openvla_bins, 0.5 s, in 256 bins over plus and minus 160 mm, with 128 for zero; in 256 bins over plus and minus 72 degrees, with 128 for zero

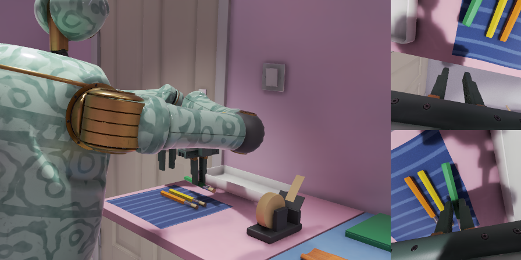R 10 142 1256, 1 98 18, 85 -10 51, 13. L -89 111 1376, -4 98 18, -73 10 -67, 28. Base. Camera 414, 3 -98 -18

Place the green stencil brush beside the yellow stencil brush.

119 152 131 128 112 128 1 128 128 128 128 128 128 65 128 128 128
